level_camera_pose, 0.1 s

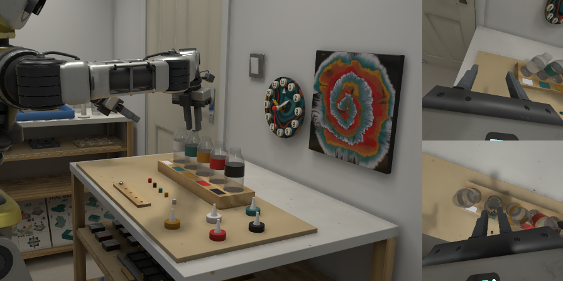R -44 269 1442, 9 98 18, 87 0 -48, 21. L -259 274 1606, 71 57 40, 49 0 -87, 62. Base. Camera 448, 1 21 98, 100 -3 0
R489567610509598518587500452021 L435569651571557540549500413062 B500500500

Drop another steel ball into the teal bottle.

R489567610509598518587501452022
